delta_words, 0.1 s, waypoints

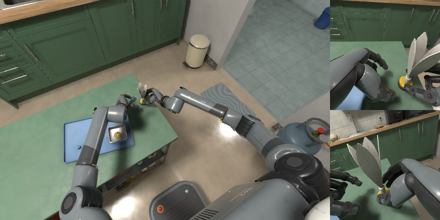R -71 790 512, -78 63 -1, -5 -5 100, 27, tips 16 25 123, 25 68 125, 6 68 125, -13 40 67. L -131 777 474, 49 79 36, 69 -10 -71, 35, tips 17 -11 124, 27 -82 125, 6 -44 75, -13 -40 67. Base. Camera 834, 6 87 49, 100 -6 0

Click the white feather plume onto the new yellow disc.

R right 6 up 2 tipleft 1 open 1t500500500i500501500m500500500r500500500 L left 2 up 2 near 2 close 1t500500500i500500500m500500500r500500500 B500500500
